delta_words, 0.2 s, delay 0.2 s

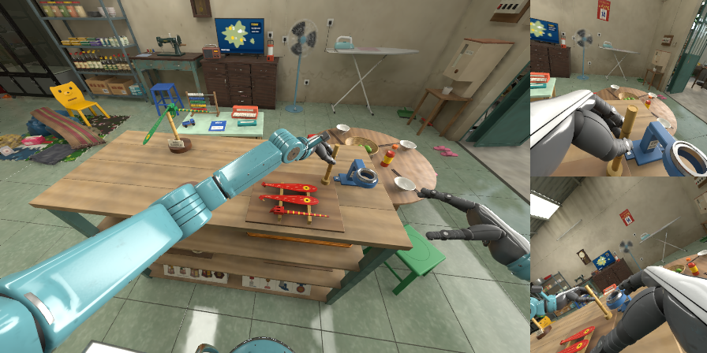R 370 335 229, -88 21 42, 41 -9 91, 96, tips 15 -12 123, 21 106 124, 4 106 125. L 221 365 464, 78 62 -7, -10 0 -100, 9, tips 15 -32 124, 25 -55 126, 7 -57 125. Base. Head 9 44. Camera 488, 0 70 72, 100 0 0

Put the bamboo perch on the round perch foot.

L up 26 tipaway 0 close 9t501490497i498507497m500505498
